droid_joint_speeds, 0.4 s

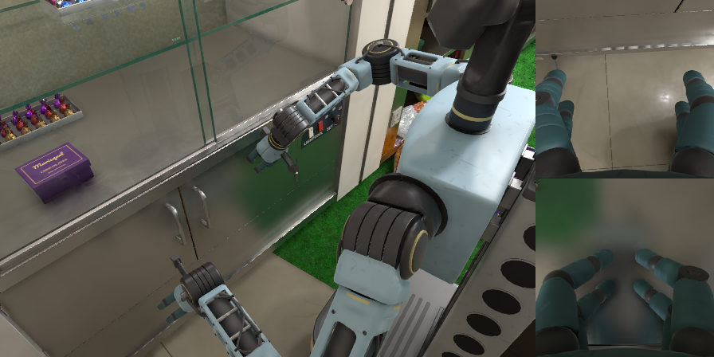R joints 82 24 -99 101 49 -79 4, 522 -44 554, 52 -8 -85, 16 99 0, 20, tips 18 -18 131, 19 18 131, -19 18 131, -19 -18 131. L joints -15 43 -1 112 40 -61 93, 449 341 431, 49 -12 -86, -23 -97 0, 112, tips 19 66 132, 19 -66 131, -19 -66 131, -19 66 131. Torso joints 349. Camera -23 603 1275, 46 -57 -68, -80 -60 -3

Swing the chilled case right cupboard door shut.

[-0.04, 0.03, 0.10, 0.16, 0.29, -0.14, 0.00, 0.18, 0.000, -0.105, -0.001, 0.000, 0.104, 0.000, 0.000, 0.107, -0.002, 0.000, -0.107, -0.002, -0.01, 0.00, 0.01, 0.01, 0.00, 0.00, 0.00, 0.00, 0.000, 0.000, 0.000, 0.000, 0.000, 0.000, 0.000, 0.000, 0.000, 0.000, 0.000, 0.000, 0.000]
